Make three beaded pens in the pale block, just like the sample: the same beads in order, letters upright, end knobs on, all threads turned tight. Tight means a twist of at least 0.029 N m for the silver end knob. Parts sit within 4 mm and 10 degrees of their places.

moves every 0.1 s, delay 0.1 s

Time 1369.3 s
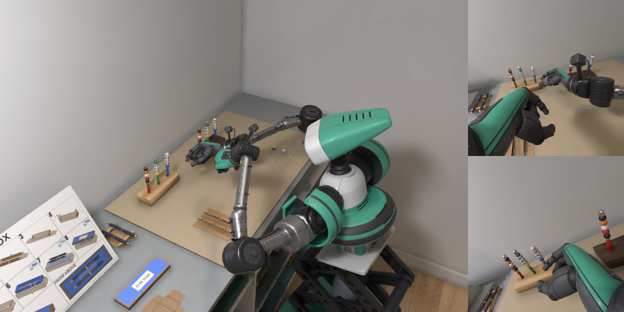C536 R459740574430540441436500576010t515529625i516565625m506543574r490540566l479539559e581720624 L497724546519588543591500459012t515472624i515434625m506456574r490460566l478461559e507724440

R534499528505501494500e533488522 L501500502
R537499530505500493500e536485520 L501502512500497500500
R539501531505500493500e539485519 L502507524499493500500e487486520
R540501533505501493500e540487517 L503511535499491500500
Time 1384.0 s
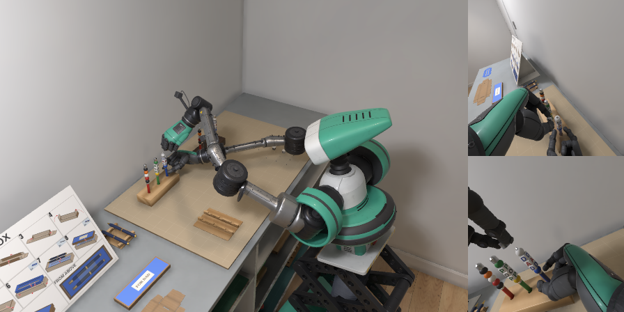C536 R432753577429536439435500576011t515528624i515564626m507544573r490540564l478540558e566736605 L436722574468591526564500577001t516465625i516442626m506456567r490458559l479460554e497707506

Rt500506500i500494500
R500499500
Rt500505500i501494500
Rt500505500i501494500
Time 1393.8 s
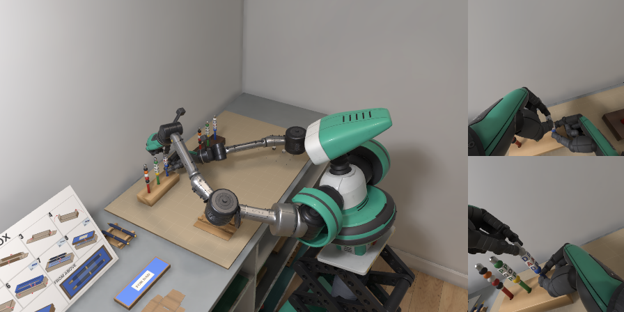C536 R433753577429536440435499576000t516537624i516556625m507545563r490543556l478542551e566736606 L431728576519592535588499453000t515463624i516442626m506456566r490459558l479460553e490719485

L500498501501514500500m500500497r500499499l500499499
hold
hold
Lm500499499r499499499l500499499
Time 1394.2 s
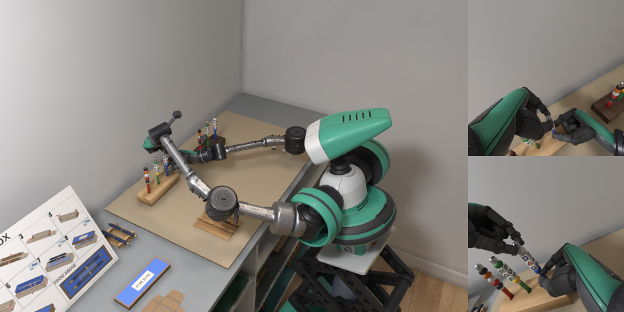C536 R433753577429536440435499576000t516537624i516556625m507545563r490543556l478542551e566736606 L431728577526591532578500437000t515463624i516442626m506456563r490459557l478459551e490720490

hold
Rt501515495
L500498499
hold
hold
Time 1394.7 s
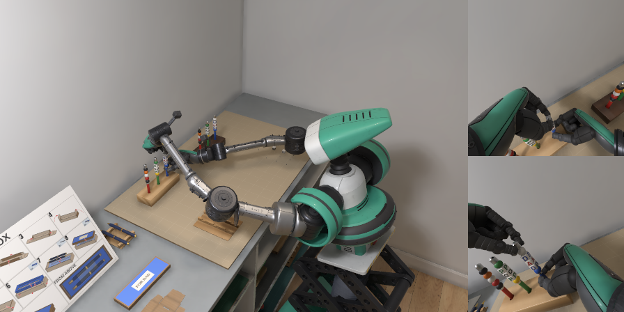C536 R433753577429536440435500576000t516536624i516556625m507545563r490543556l478542551e566736606 L431728576526591532578500437000t515463624i516442626m506455562r490458556l478458551e490720490

hold
L500498500500497500500t502494498i501507498
L501498499500490500500t500499500i500501500
L503498498500475500500t500501500i500499500e502494479
R501500500 L504499498499459500500t500501500i500499500
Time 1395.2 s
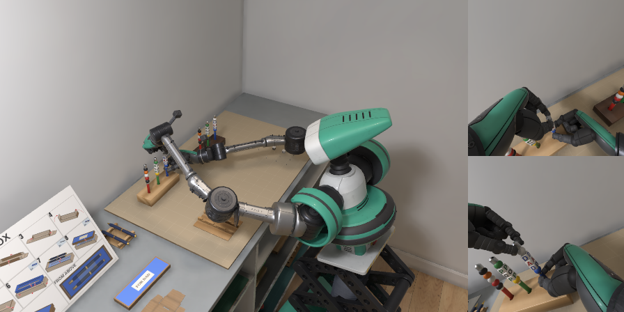C536 R433753577429536440435500576000t516537624i516556625m507545563r490543556l478542551e566736606 L431728577524591533582499443001t515464624i516441626m506455562r490458556l478458551e490720488

L505500499499450500500t501502500i500498500
L505501500499446500500t501502500i500497500
L504501502499444500500t501505500i499496500m500500502r500502502l500501501e506481534
L504500502499444501500m500501507r500502506l501502506e509481549
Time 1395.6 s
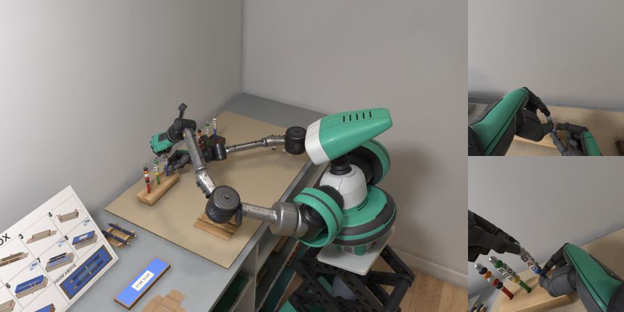C536 R433753577429536440435500576000t515536624i516556625m507545563r490543556l478542551e566736606 L431728576497591541600499509005t515466625i516439626m506455562r490458556l478458551e491715486

L503499502499451501500m500501505r500501505l500501504e512486553
L503500502499461500500m500501507r500500504l500501503
L502500501499476500500m500499504r500500502l501502503
Lr500500502l501502503
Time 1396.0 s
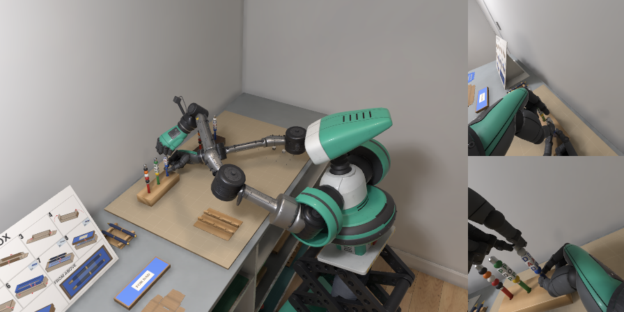C536 R433753578429536439435500576000t515536624i516556625m507545563r490543556l478542551e566736606 L432727576470591529569499572010t515470625i515436626m507456568r490460561l478460555e496709506

L501500499m500500502r500500502
L501500499499500499500r500500502l500500502
Lm500500502r500500502
Lm500500502r500500502
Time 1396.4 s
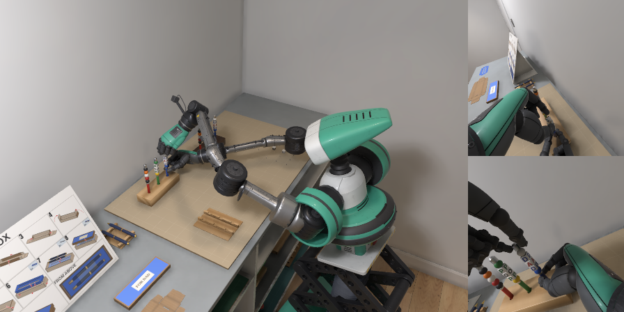C536 R433753577429536440435500576000t515536624i516556625m507545563r490543556l478542551e566736606 L432727576468591526563500578010t515471625i515436626m507456572r490460564l479462558e497709509

Lr500500502l501499501
hold
L500500500m500501501
L500501500
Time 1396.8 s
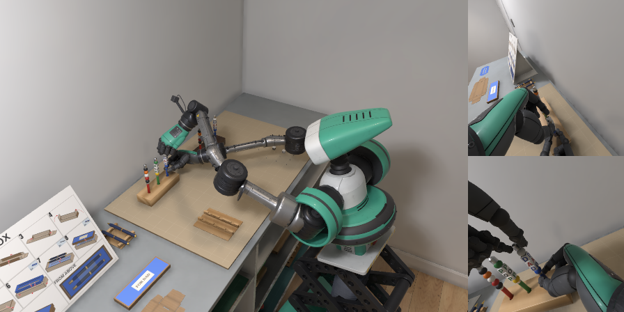C536 R433753577429536440435500576000t515536624i516556625m507545563r490543556l478542551e566736606 L432728576469591526563500578010t515471625i515436626m507456574r490460566l479461560e497709509

hold
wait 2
Lt500494500i501507500
L501500500500501500500
L501500500500502500500i501507500
